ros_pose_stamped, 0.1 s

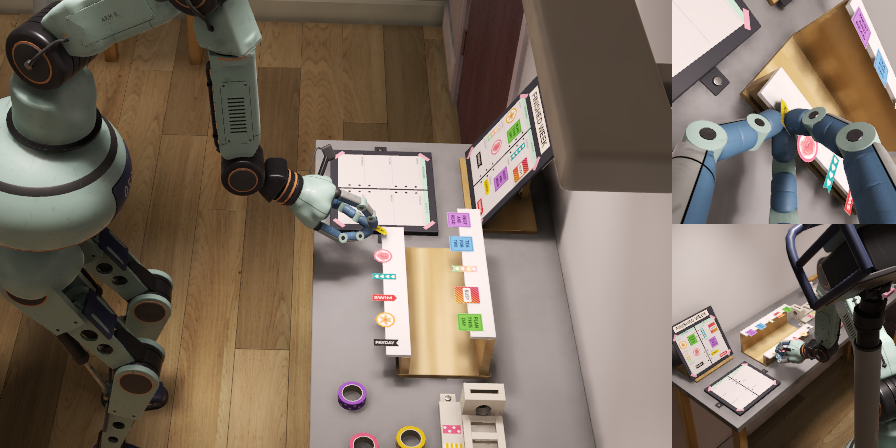R 518 -163 86, 85 1 -52, 22 -92 34, 2, tips 0 -9 146, 8 4 147, -7 4 146. Base. Camera 421 -1556 1467, 2 71 -70, 100 0 4
pose: {position: {x: 0.5184, y: -0.1634, z: 0.0858}, orientation: {x: 0.853, y: 0.182, z: 0.479, w: 0.095}}
gripper: {position: 0.0017}
thumb: {thumb_x: 0.0000, thumb_y: -0.0092, thumb_z: 0.1460}
index: {index_x: 0.0080, index_y: 0.0043, index_z: 0.1468}
middle: {middle_x: -0.0073, middle_y: 0.0040, middle_z: 0.1461}
base: {forward: 0.0000, left: 0.0000, turn_left: 0.000}

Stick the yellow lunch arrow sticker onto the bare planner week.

pose: {position: {x: 0.5146, y: -0.1594, z: 0.0960}, orientation: {x: 0.882, y: 0.126, z: 0.450, w: 0.051}}
gripper: {position: 0.0000}
thumb: {thumb_x: 0.0000, thumb_y: -0.0086, thumb_z: 0.1463}
index: {index_x: 0.0038, index_y: 0.0027, index_z: 0.1448}
middle: {middle_x: -0.0054, middle_y: 0.0030, middle_z: 0.1455}
